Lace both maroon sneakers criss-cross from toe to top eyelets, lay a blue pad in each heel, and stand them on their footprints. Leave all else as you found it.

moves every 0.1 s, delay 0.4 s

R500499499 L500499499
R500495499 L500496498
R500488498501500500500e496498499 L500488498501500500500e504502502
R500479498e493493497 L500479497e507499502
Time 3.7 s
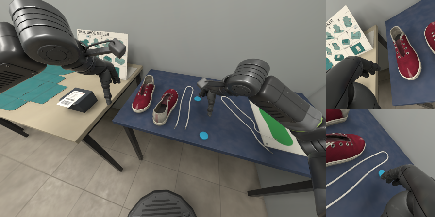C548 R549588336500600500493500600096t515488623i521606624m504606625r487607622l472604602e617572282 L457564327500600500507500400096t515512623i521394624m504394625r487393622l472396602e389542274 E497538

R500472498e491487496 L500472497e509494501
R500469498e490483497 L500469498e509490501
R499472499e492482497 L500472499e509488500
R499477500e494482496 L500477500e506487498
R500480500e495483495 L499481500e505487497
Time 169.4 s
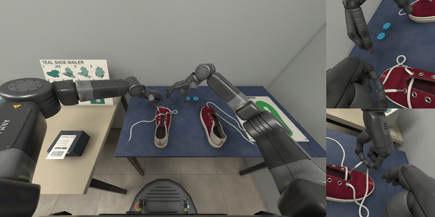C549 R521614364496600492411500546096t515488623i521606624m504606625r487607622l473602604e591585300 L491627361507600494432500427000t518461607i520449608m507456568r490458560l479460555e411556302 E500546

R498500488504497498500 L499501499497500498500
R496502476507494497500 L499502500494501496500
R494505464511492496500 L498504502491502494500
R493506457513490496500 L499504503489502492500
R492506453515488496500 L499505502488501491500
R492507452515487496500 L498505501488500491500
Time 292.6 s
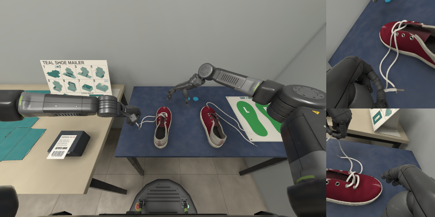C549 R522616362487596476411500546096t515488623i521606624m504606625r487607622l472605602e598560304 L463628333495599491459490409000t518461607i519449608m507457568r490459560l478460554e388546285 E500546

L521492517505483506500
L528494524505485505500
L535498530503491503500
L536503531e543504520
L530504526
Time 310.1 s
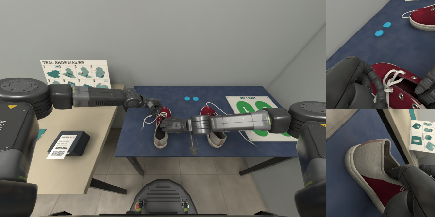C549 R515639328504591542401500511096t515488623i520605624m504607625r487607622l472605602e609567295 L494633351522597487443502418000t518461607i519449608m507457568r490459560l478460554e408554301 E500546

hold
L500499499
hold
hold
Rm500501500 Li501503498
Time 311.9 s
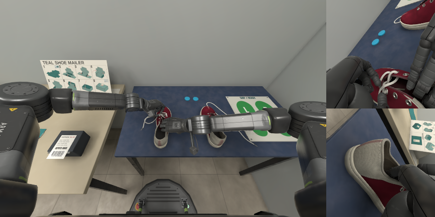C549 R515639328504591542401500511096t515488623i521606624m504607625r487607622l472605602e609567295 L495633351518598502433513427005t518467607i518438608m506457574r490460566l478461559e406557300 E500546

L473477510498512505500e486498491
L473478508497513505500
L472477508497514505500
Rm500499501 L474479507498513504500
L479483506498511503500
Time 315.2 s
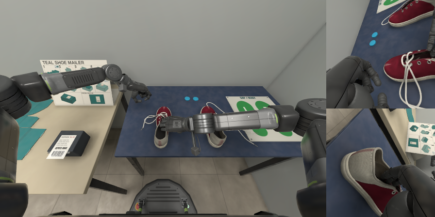C549 R515631324504591542401500511096t515488623i521606624m504606625r487607622l472604602e611564295 L473612358504600492412500452005t518468607i518438608m506457574r490460566l478461559e399548295 E500546

R508491547484511505500
R508492548484511505500
R508492547484511505500
R509492546485511505500
R509493544485511505500
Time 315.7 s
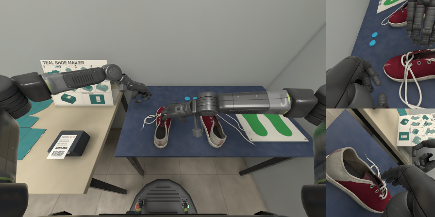C549 R516618334504596527402498521096t515488623i521606624m504606625r487607622l472604602e611551296 L473612358504600492412500452005t518468607i518438608m506457574r490460566l478461559e399548295 E500546

R508493540487510505500
R505495530490508504500
R504496519494505502500
R502498508497502501500
R501498501499501500500
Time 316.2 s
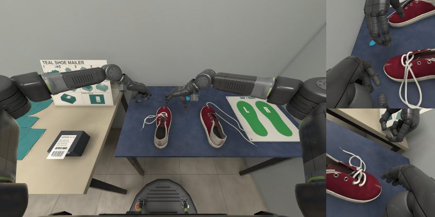C549 R520615357499600500408499539096t515488623i521606624m504606625r487607622l472604602e604551300 L473612358504600492412500452005t518468607i518438608m506457574r490460566l478461559e398548295 E500546

hold
hold
hold
hold
hold
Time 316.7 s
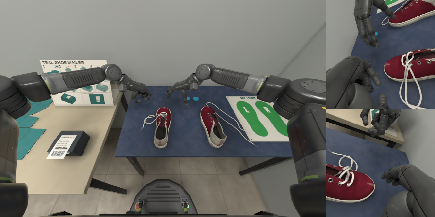C549 R521614363496600492411500545096t515488623i521606624m504606625r487607622l472604602e599554303 L473612357504600492412500452005t518468607i518438608m506457574r490460566l478461559e398548294 E500546

R500499499i499500500m500491501r500497500
Ri497500500m500470495r500475500l501490505
Ri495500500m501447474r501444483l504460505
Ri495500500m502449453r502441458l507438484
Rm502470456r502461451l506448458
Rr501489464l503474455
Rr501498483l500496473
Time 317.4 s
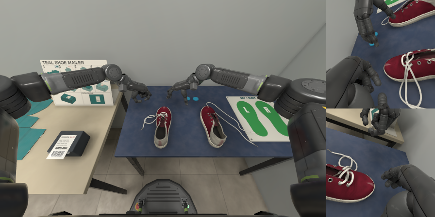C549 R521614363496600492411500545093t515488623i520606624m504585623r487591623l472599605e599554303 L473612358504600492412500452005t518468607i518438608m506457574r490460566l478461559e398548295 E500546

Rl500500492
R500499499500501500500t500503501i500497501r500500496l501501496
R498500497500504500500t500508502i500492502r500500498
R496501495500508499500t500511501i500489501e500490500
R493503492501512498500t500512500i500488500
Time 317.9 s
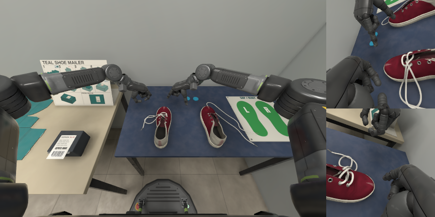C549 R521614363496600492411500545072t515488623i515606624m506544575r490540569l478538562e599554303 L473612358504600492412500452005t518468607i518438608m506457574r490460566l478461559e398548295 E500546

R491503491501516498500t500509498i500489494
R489504489500518498500t500509493i500487486
R489504489500519498500t500511486i500488483
R490505488500519498500t500511484i501490488e488480504
R489504488500519498500t500510488i501490495
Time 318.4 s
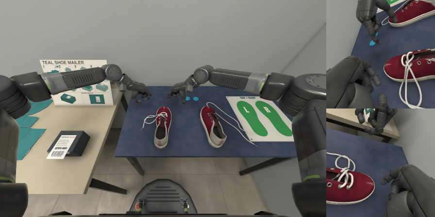C549 R519615362497600493417502556052t516501624i516592625m506544574r490540566l479539560e599551303 L473612357504600492412500452005t518468607i518438608m506457574r490460566l478461559e398548294 E500546

R489504488500520498500t501512494i501490499
R489505489501520498500t501510498i501488500
R490505489501520497500t501511499i501490500
R490504489500519497500t501507500i501495500
R489504489500519498500i501496500e481501508
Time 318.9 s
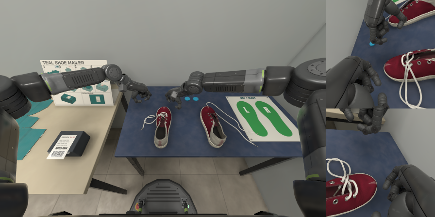C549 R514618356498600493439504579026t516517607i517573608m506544574r490540566l479539560e595542304 L473612358504600492412500452005t518468607i518438608m506457574r490460566l478461559e399548295 E500546

R489505489500520498500t500504500i500499500e479499508
R489505489501520498500t499496500i500496499m500500499r500500499l500500499
R490504489501519498500t500499500i500499500m500499500r500501500l500501500
R490505488501519498500t501502500m500500501r500500501
R490506488500519498500t501503499i500499499m500500499r500500499l500500499
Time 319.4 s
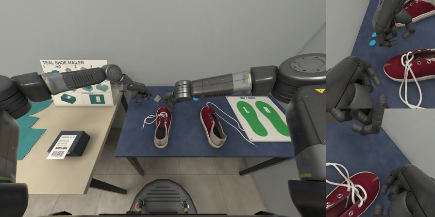C549 R509621351501600494469506595008t517530606i518562608m506544574r490540566l479539560e587541307 L473612358504600492412500452005t518468607i518438608m506457574r490460566l478461559e399548295 E500546

R490510489500518498500t500502500i499500500m500501500r500499500l500499500
R492514491500515498500i500499500e474510506
R496519494500509498500t500503499i500497499m500500499r500500499l500500499e483510504
R500520496t500501500i500499500m500500501r500501500l500501500e492510502
R502513498t500501500i500501500
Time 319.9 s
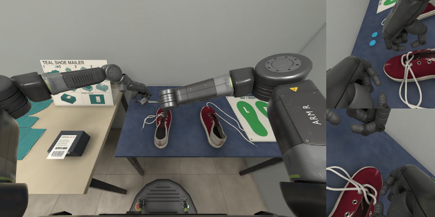C549 R504624346502600495502505600005t518532606i518560607m506543574r490540565l479539559e576542311 L473612358504600492412500452005t518468607i518438608m506457574r490460566l478461559e399548295 E500546

Rr500500501
hold
hold
hold
hold
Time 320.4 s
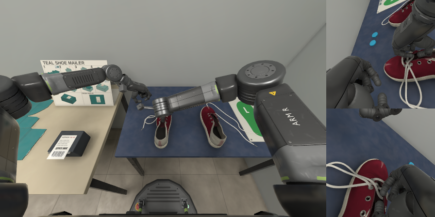C549 R502633344504600494513505599004t518533606i518560608m506544574r490540565l478539559e568548313 L473613358504600492412500452005t518468607i518438608m506457574r490460566l478461559e399548295 E500546

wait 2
R502502499500501500500
R502505498500502500500e501511501
R501507497500502500500e503516501
R501507498500502500500e504516500
R501507498500502500500
R501507498500502500500
hold
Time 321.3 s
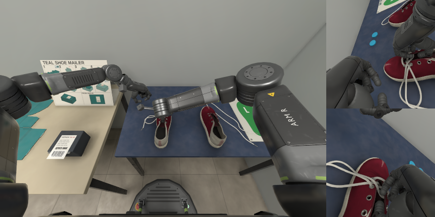C549 R503634343504600494515506599004t517533606i518560608m506544574r490540566l478539559e568549313 L473612358504600492412500452005t518468607i518438608m506457574r490460566l478461559e399548295 E500546

hold
R502503498
Rt500505500i500496501
hold
Ri500496500
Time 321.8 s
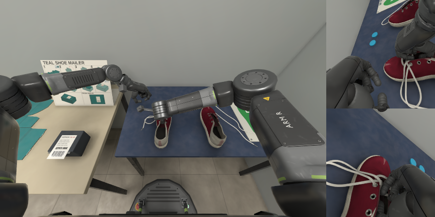C549 R502636344504600494517505598004t517533606i518560607m506544574r490540566l478539559e569554313 L473613358504600492412500452005t518468607i518438608m506457574r490460566l478461559e399548295 E500546

Ri501494499
hold
Rt500501500i501495500
Rt500503500i500495500
Ri500495499
Rt500504500i500495499
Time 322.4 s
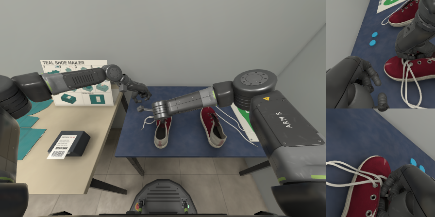C549 R502637343504600494517505598000t518538606i519556608m506543573r490540566l478539559e569554313 L473613358504600492412500452005t518468607i518438608m506457574r490460566l478461559e399548295 E500546

Rt500504500i500499499
Rt500500499i500498499
Rt501503498i501495497m500501500r500500499
Rt501504497i501494496m500500497r500500497l501500497
hold
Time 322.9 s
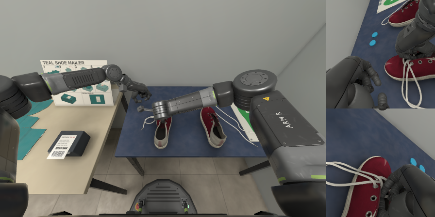C549 R502637343504600494517505598000t517540607i519552609m506543573r490540566l478539559e569554313 L473612358504600492412500452005t518468607i518438608m506457574r490460566l478461559e399548295 E500546

R501499499m500500497r500500497
R501495499m500500497r500500497l500500498
R501491500500499501500m500500497l500500498
R501488501500497501500t501503498i501496497m500500497r500500497l500500498
R503486502500496501500i501496498r500501498l500501498
R507485503501496501500l500501499
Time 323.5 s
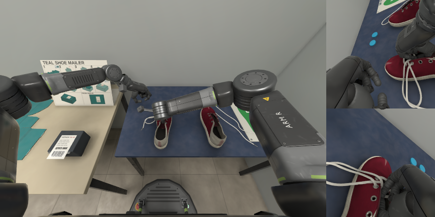C549 R502637343504600494517506598000t517540607i519552609m506544570r490540563l479540557e568554313 L473613358504600492412500452005t518468607i518438608m506457574r490460566l478461559e399548295 E500546

R514487504501496501500m500500501r499501500
R520491505502495500500l500500501
R524495505502494500500r500501501e524492494
R525496505503493500500e525493493
R525496505503494501500e525494492
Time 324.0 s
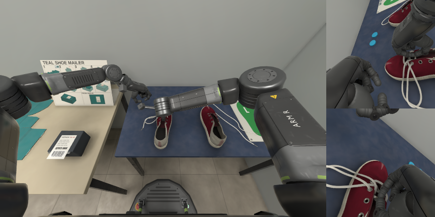C549 R503632344503600494512505599000t518540607i519552609m506544567r490541559l479540554e572551313 L473612358504600492412500452005t518468607i518438608m506457574r490460566l478461559e399548295 E500546

R523496504502495501500
R517497503501496500500
R509498501
R502499500501499500500
R500499499
